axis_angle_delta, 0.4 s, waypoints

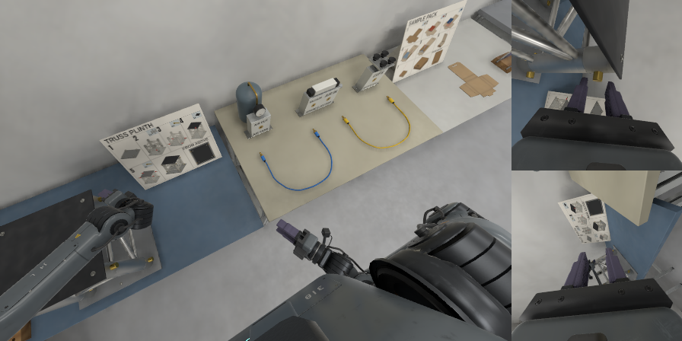R 204 -128 964, 89 38 -27, -33 11 -94, 34. L 593 360 997, 72 57 -39, 50 -4 86, 34. Base. Camera 209 -27 1631, 32 -18 -93, -49 -87 0

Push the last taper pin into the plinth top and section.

right position: 0.0 0.0 0.0
left position: -2.3 -4.7 2.6; rotation: 0.10 -0.77 0.63 0.1
base: 0.0 0.0 0.0
